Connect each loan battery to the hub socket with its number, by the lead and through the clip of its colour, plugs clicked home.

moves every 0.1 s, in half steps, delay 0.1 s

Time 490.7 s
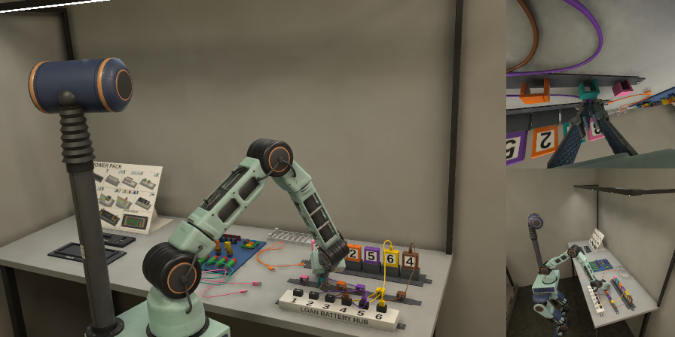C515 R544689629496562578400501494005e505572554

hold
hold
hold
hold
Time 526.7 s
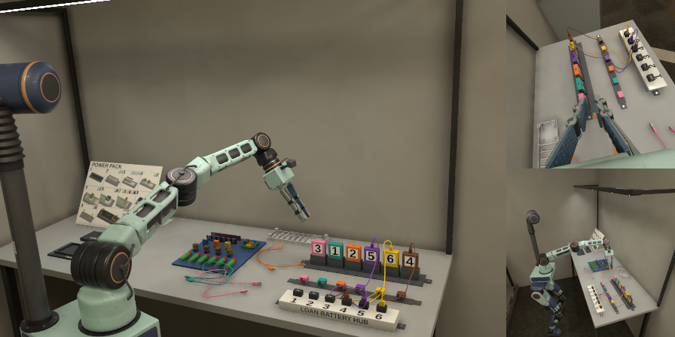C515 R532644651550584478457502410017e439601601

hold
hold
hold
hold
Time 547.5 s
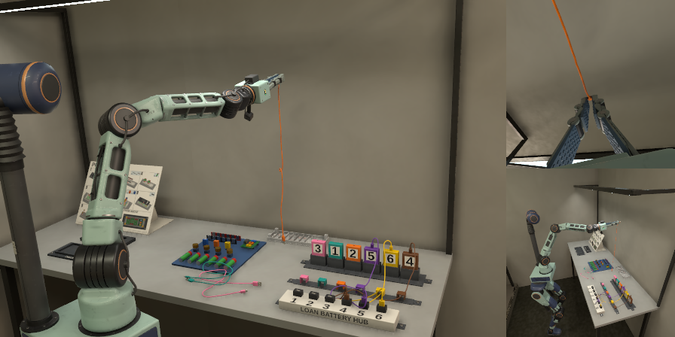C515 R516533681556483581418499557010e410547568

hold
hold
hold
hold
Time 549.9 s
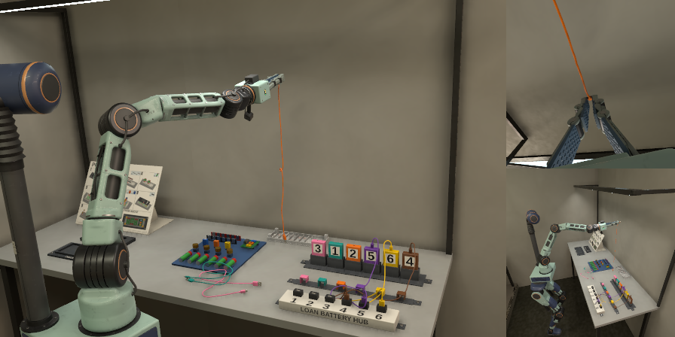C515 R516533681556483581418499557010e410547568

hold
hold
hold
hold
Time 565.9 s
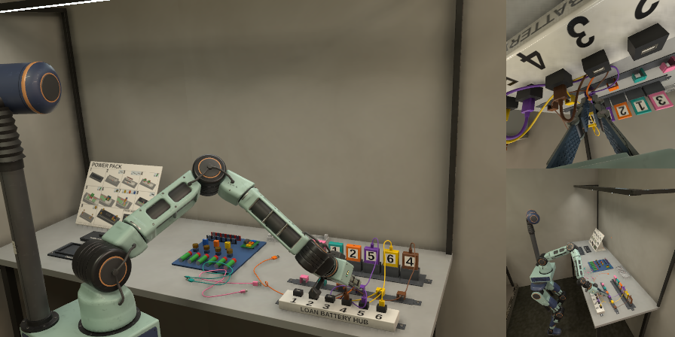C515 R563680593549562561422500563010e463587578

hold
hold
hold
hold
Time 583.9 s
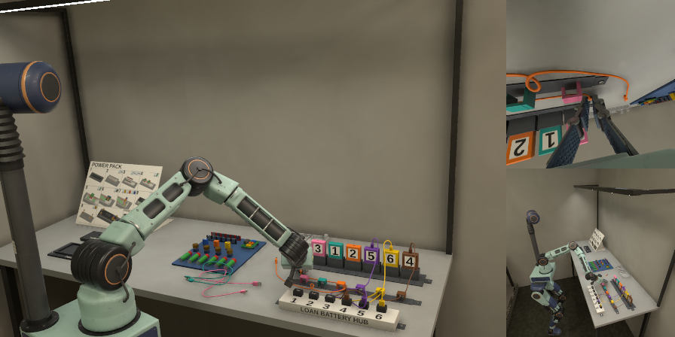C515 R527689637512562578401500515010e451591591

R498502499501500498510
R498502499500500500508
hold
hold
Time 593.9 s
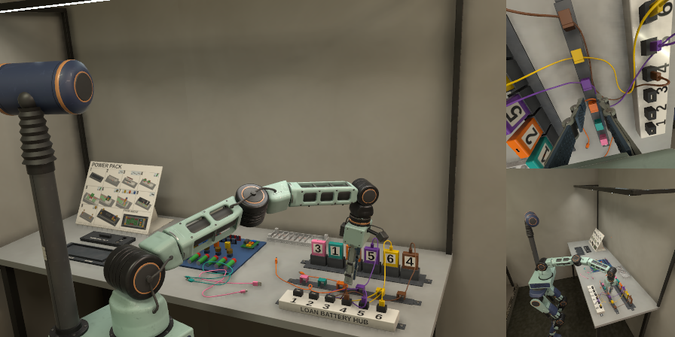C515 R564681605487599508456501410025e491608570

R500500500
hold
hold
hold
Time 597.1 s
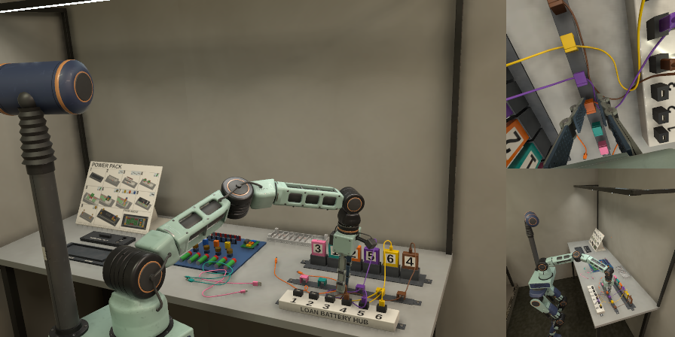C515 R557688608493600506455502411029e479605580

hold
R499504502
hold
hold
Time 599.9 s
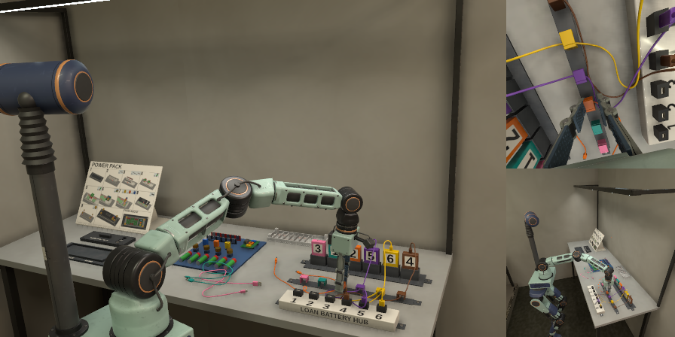C515 R557688608493600506455502411029e479605580

hold
hold
hold
hold
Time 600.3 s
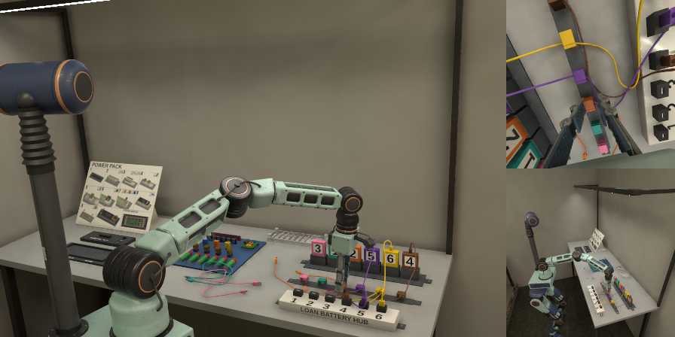C515 R557688608493600506455502411029e479605580

hold
hold
hold
hold
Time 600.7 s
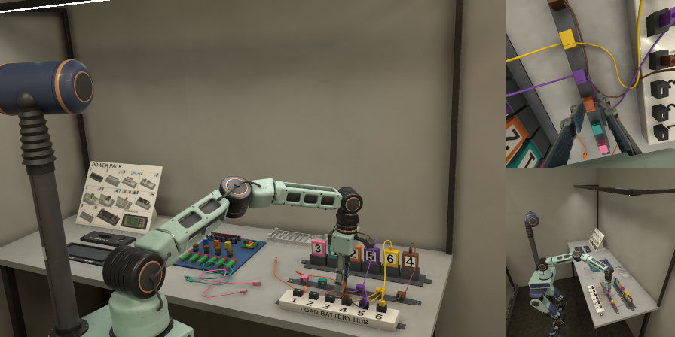C515 R557688608493600506455502411029e479605580

hold
hold
hold
hold
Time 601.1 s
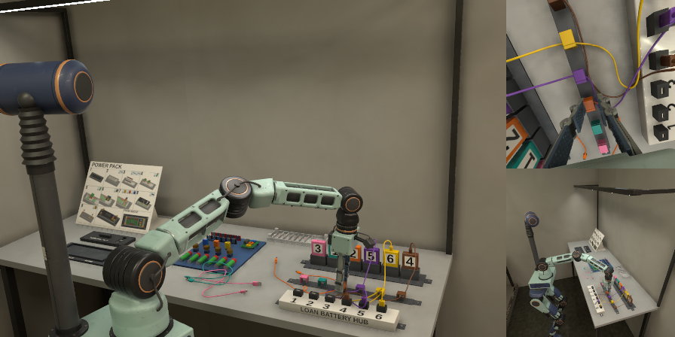C515 R557688608493600506455502411029e479605580

hold
hold
hold
hold
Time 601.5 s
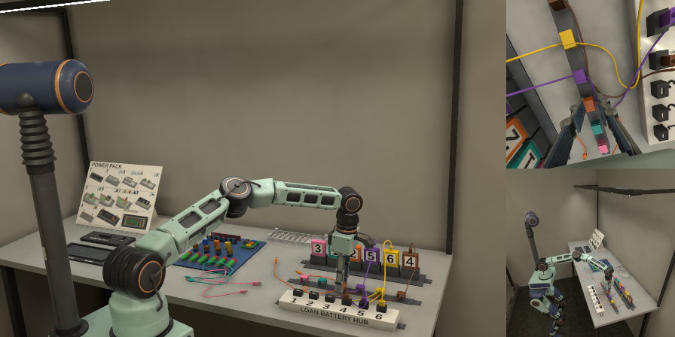C515 R557688608493600506455502411029e479605580

hold
hold
hold
hold
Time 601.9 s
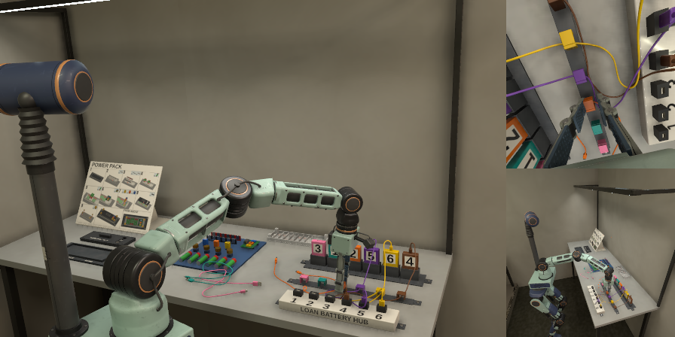C515 R557688608493600506455502411029e479605580

hold
hold
hold
hold
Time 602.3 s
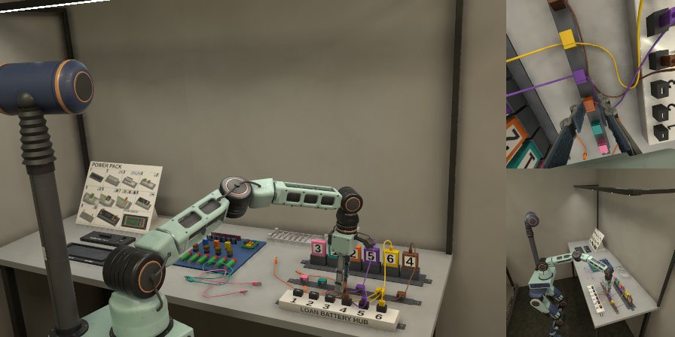C515 R557688608493600506455502411029e479605580

hold
hold
hold
hold
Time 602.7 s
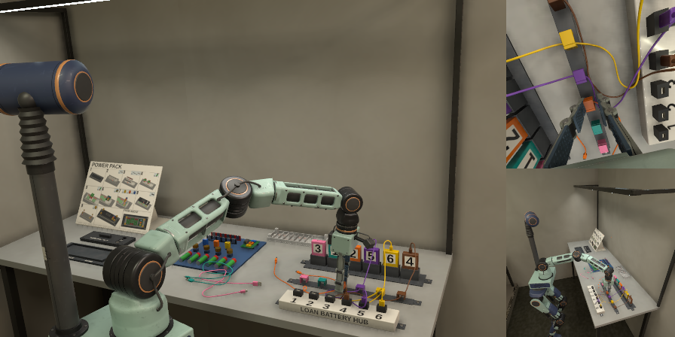C515 R557688608493600506455502411029e479605580

hold
hold
hold
hold
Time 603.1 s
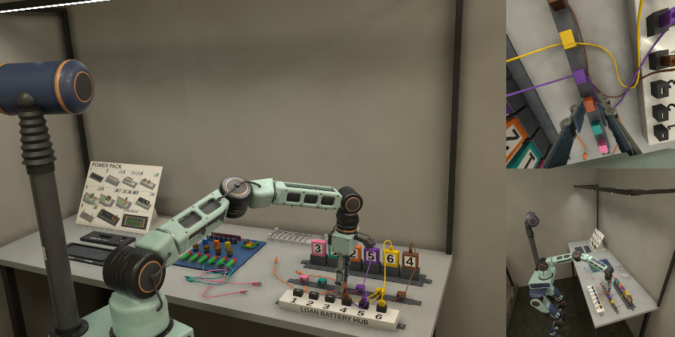C515 R557688608493600506455502411029e479605580

hold
hold
hold
hold
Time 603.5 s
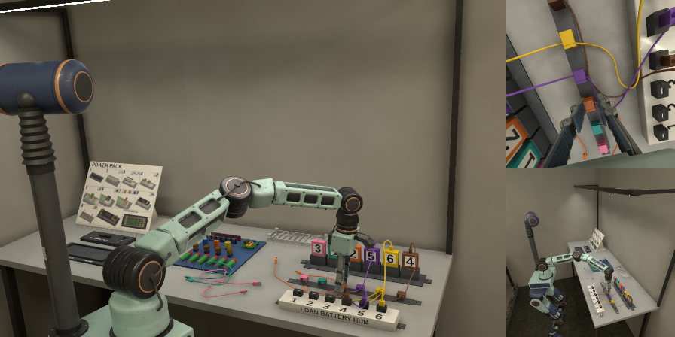C515 R557688608493600506455502411029e479605580

hold
hold
hold
hold
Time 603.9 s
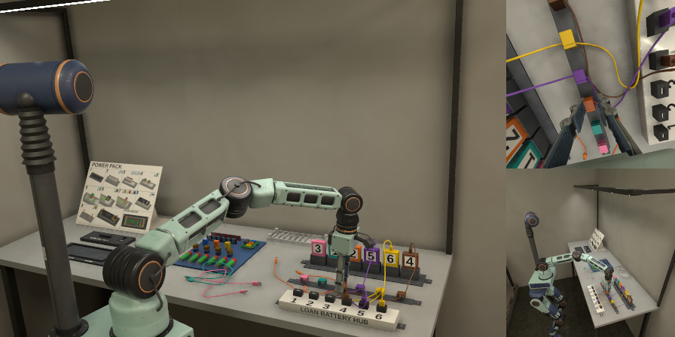C515 R557688608493600506455502411029e479605580

hold
hold
hold
hold
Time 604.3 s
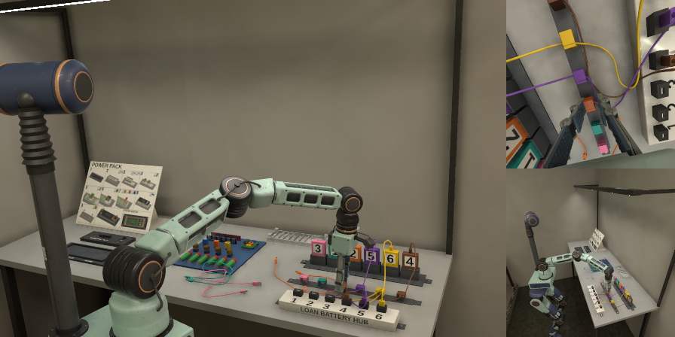C515 R557688608493600506455502411029e479605580

hold
hold
hold
hold
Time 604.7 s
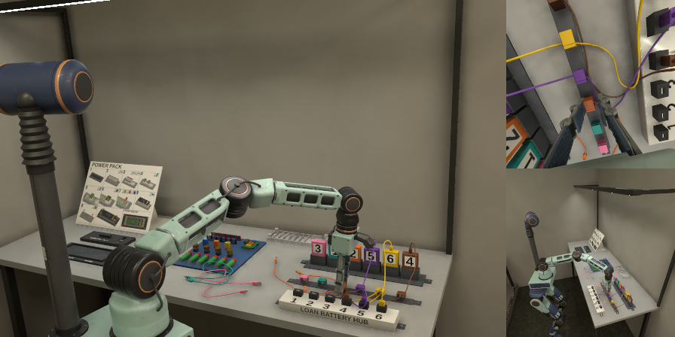C515 R557688608493600506455502411029e479605580

hold
hold
hold
hold
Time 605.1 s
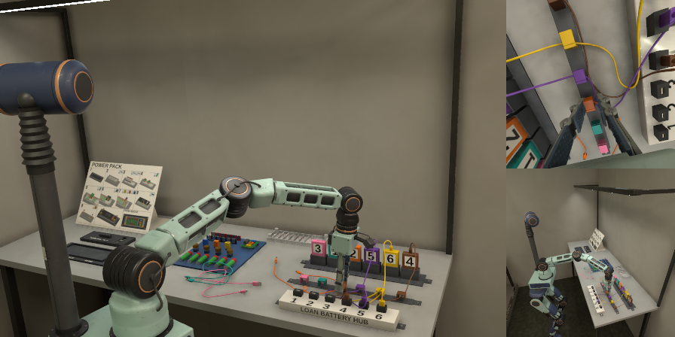C515 R557688608493600506455502411029e479605580

hold
hold
hold
hold
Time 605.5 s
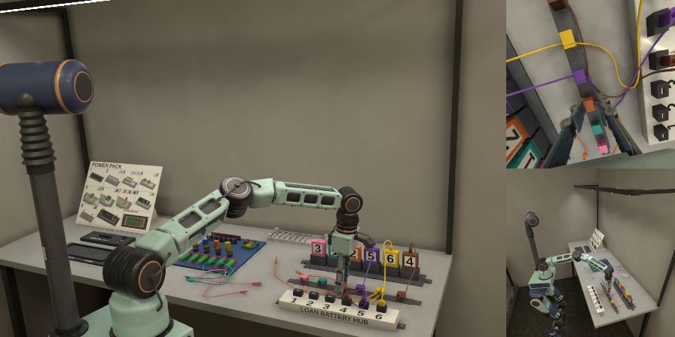C515 R557688608493600506455502411029e479605580

hold
hold
hold
R499492502
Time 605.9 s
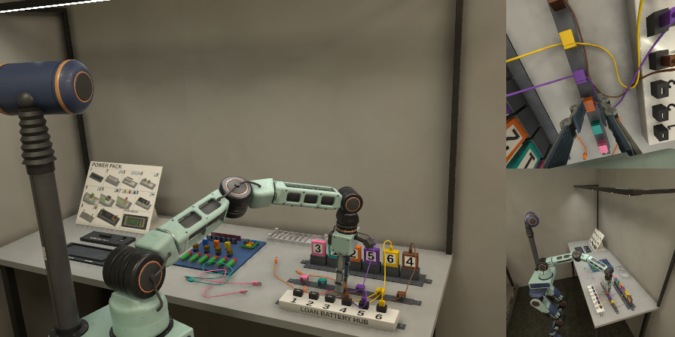C515 R557688608493600506455502411029e479605580

R497480503500500500490
R495464509502502504489
R488454516505506510500
R474454533511510521500
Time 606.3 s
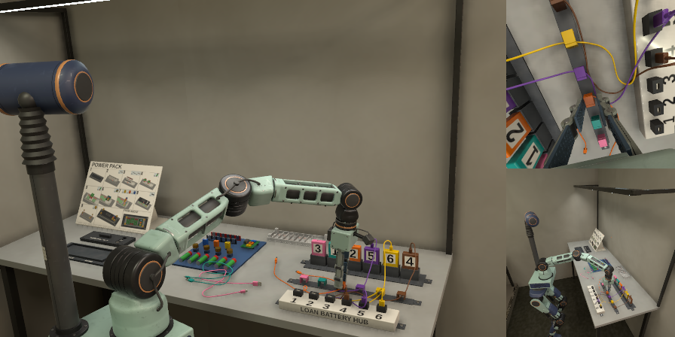C515 R556682609490599507454502411019e480602579

R458462548518516531500
R447474560525520538500
R442486563530524542500
R440502562533528542500
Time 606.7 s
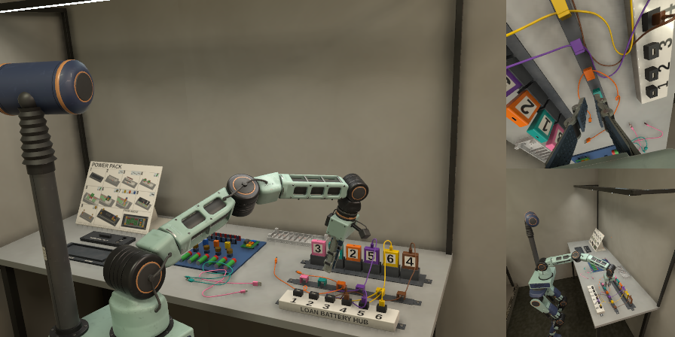C515 R546675620470592524443503418019e486603573

R443516556533528542500
R457516543526522531500
R475512526515514519500
R487504512508508509500
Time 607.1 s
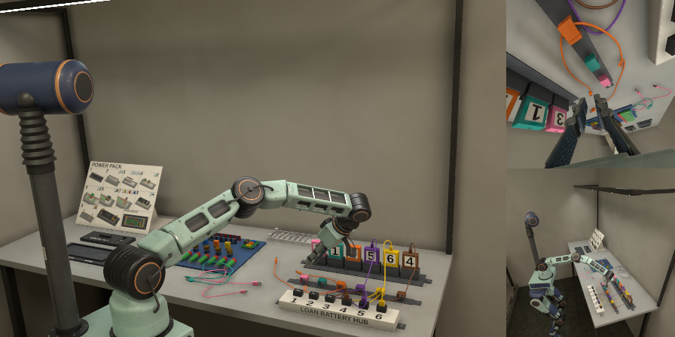C515 R536678631454575548428502430019e487603573

R496502505
hold
hold
hold
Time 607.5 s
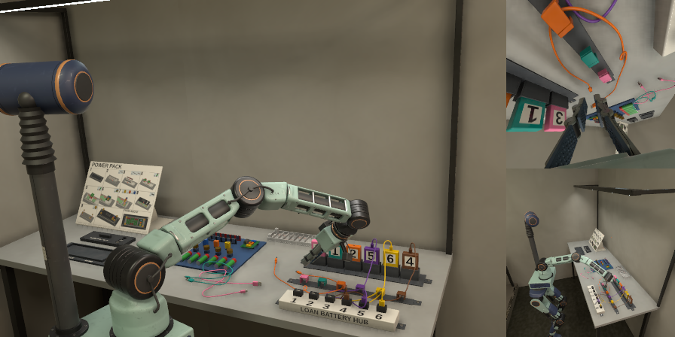C515 R535678632454572551427501432019e487603573

hold
hold
hold
hold
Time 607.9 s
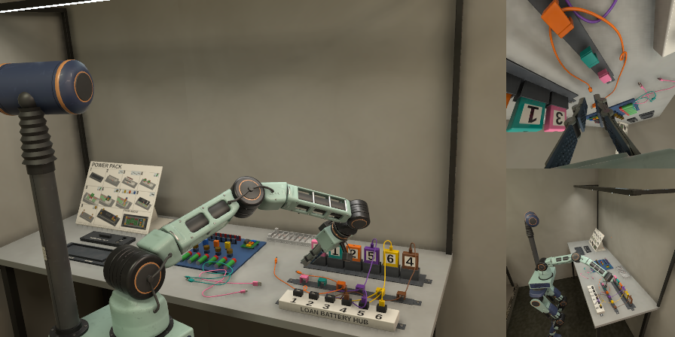C515 R535678632454572551427501432019e487603573

hold
hold
hold
hold
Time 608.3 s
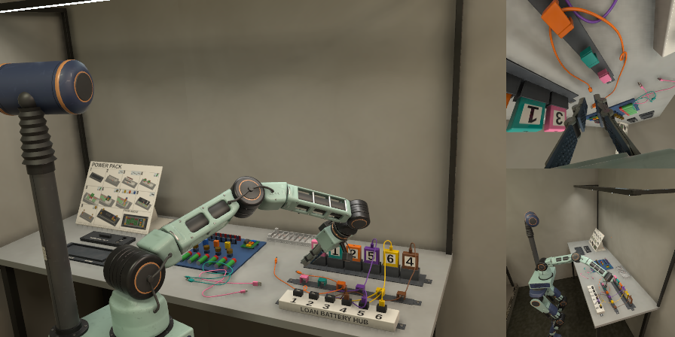C515 R535678632454572551427501432019e487603573

hold
hold
hold
hold
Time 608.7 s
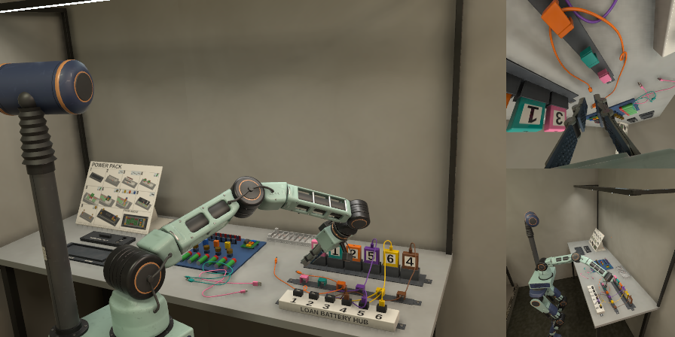C515 R535678632454572551427501432019e487603573

hold
hold
hold
hold
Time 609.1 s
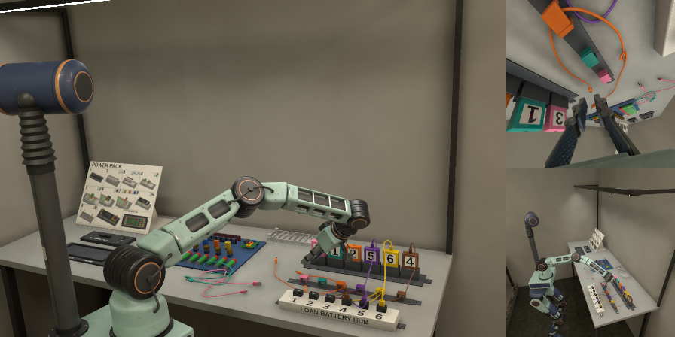C515 R535678632454572551427501432019e487603573

hold
hold
hold
hold
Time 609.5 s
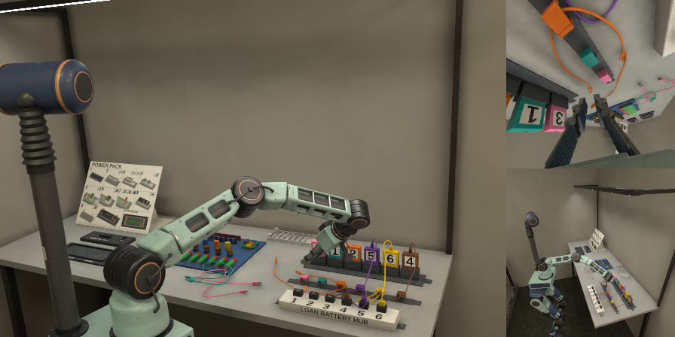C515 R535678632454572551427501432019e487603573

hold
hold
hold
hold
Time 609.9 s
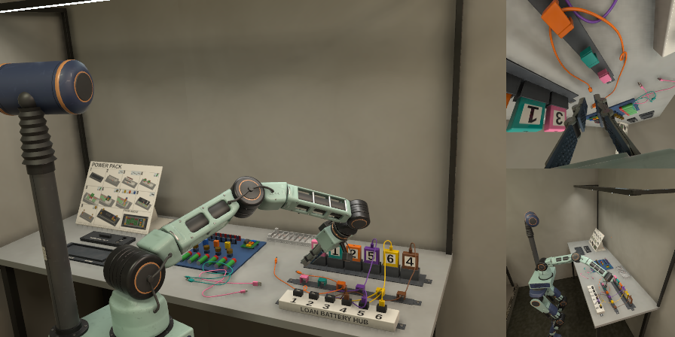C515 R535678632454572551427501432019e487603573

hold
hold
hold
hold
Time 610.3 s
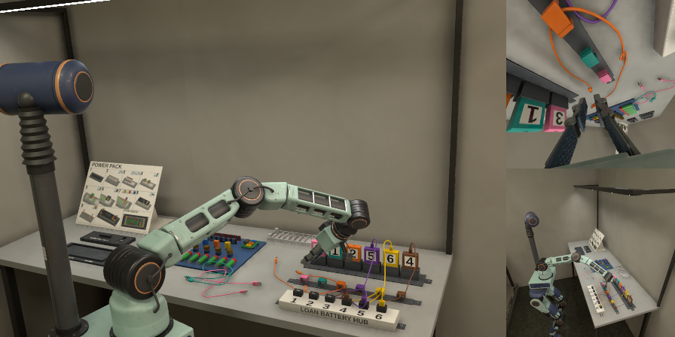C515 R535678632454572551427501432019e487603573

hold
hold
hold
hold
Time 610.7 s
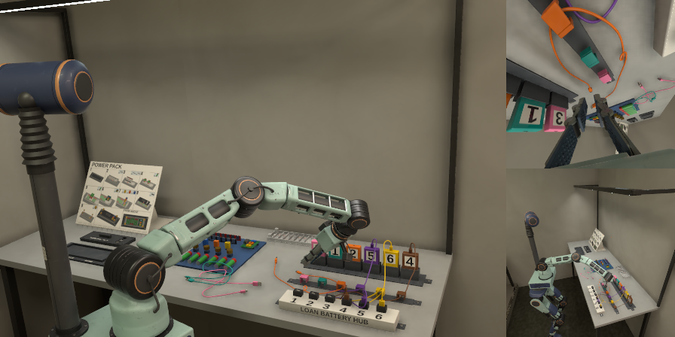C515 R535678632454572551427501432019e487603573

hold
hold
hold
hold
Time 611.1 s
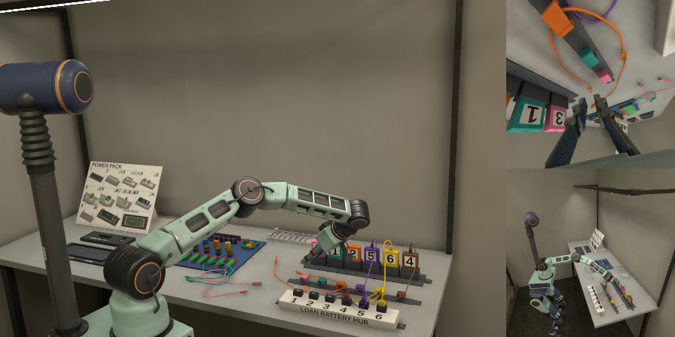C515 R535678632454572551427501432019e487603573

hold
hold
hold
hold
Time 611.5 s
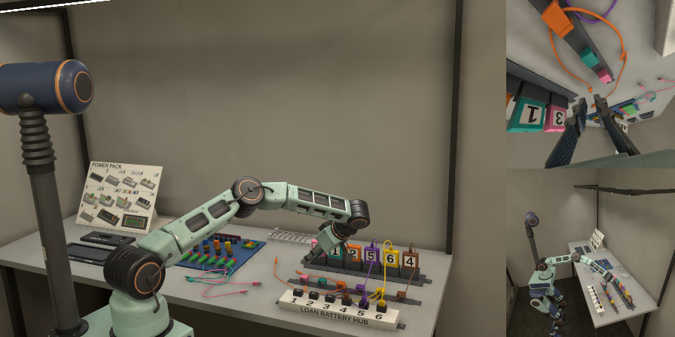C515 R535678632454572551427501432019e487603573

hold
hold
hold
hold
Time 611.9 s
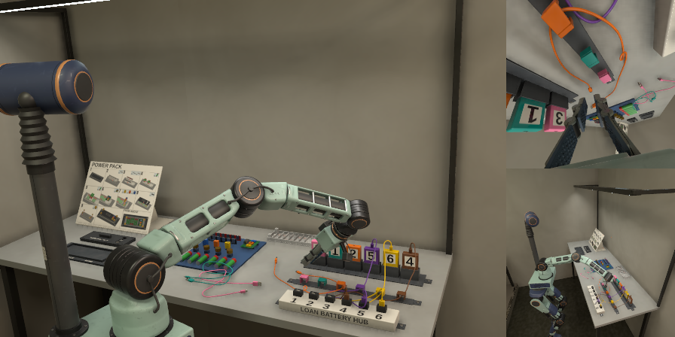C515 R535678632454572551427501432019e487603573

hold
hold
hold
hold
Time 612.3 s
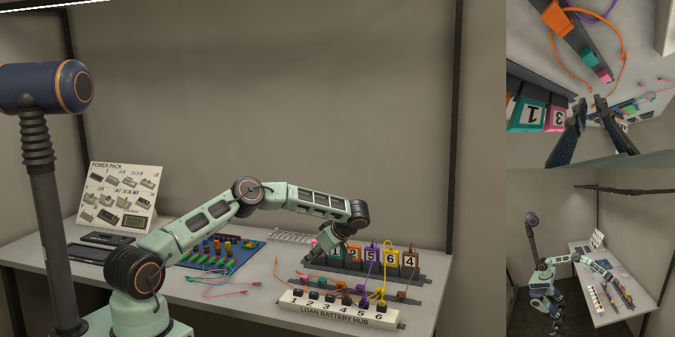C515 R535678632454572551427501432019e487603573

hold
hold
hold
hold
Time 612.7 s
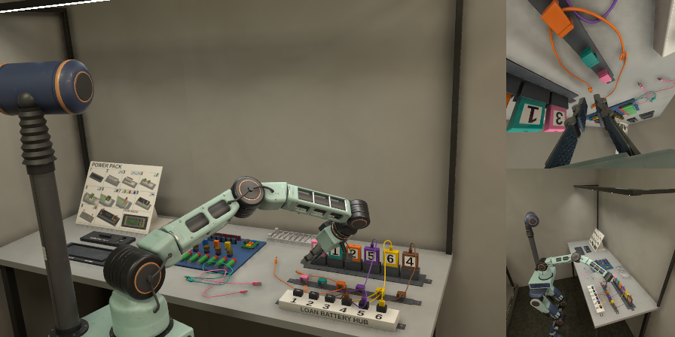C515 R535678632454572551427501432019e487603573

R492512506505502504500e498510506
R484526515509502508500
R477536523512504511500
R475538526514506512500
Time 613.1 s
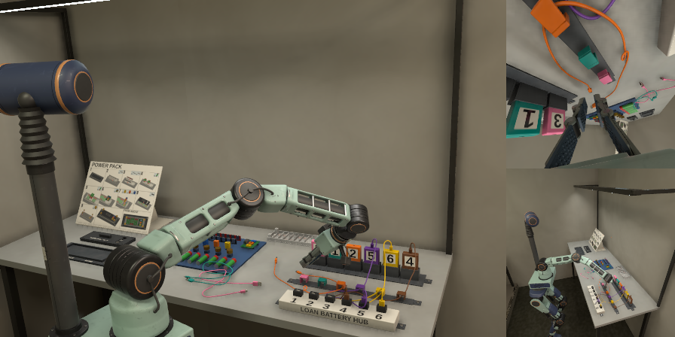C515 R532682634451568555426501433019e487606574

R479532518509504508500
R488524511
R495514506
R499512502
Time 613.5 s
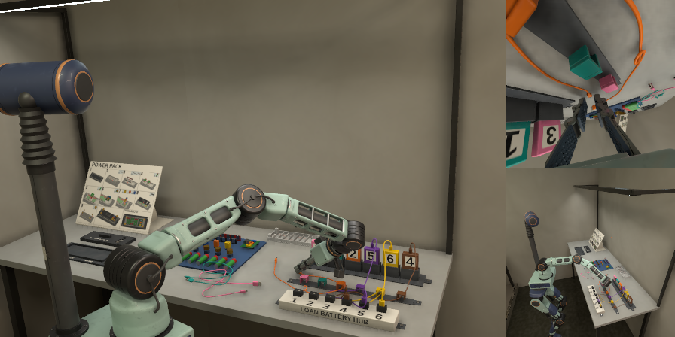C515 R529688638450563559424501435019e487610575

R500512500
R500510500
hold
hold
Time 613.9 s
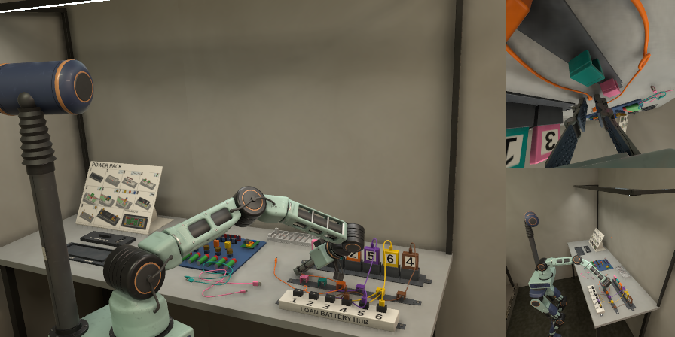C515 R529690638449563559424501434019e487611574

hold
hold
hold
R500508500500500500491
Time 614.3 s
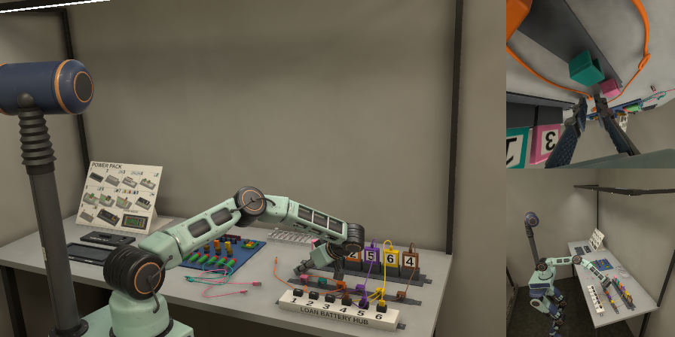C515 R529690638449562559424501434019e487611574

R500508500500500500491
R502508501498500499482
R502506501
hold
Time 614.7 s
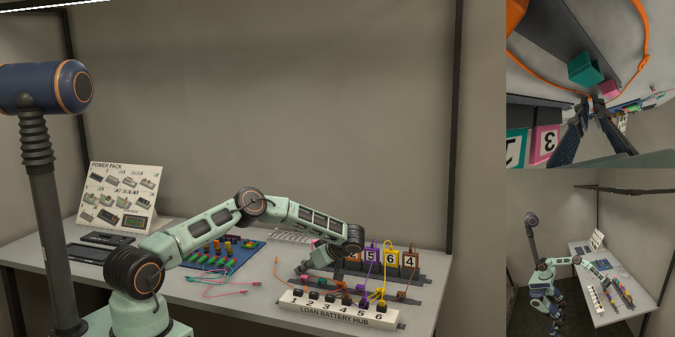C515 R528690638449562559425501434010e487611574

hold
R502502501498504499500
R500494506498508499500
R498482511498516499500
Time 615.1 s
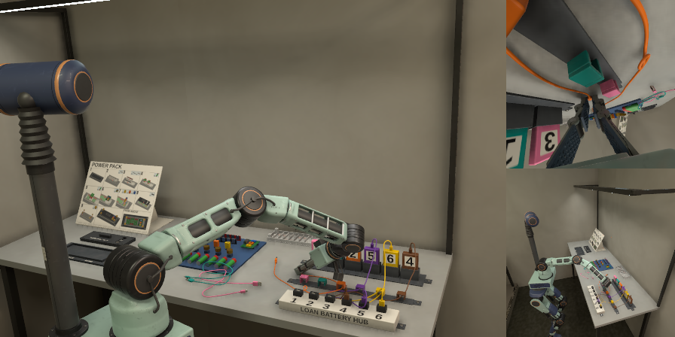C515 R528690638450563560423501436010e486609575

R497468513497526497500
R499460513494538498500
R501456514494552498500
R507458514494564500500
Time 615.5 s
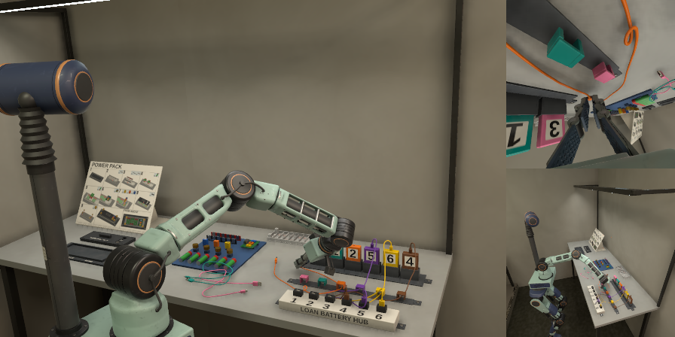C515 R528683641467565569410501456010e474592579

R511460509495568503500e412418513
R514466505496566510500
R514470502503562518500
R517472499508560528500
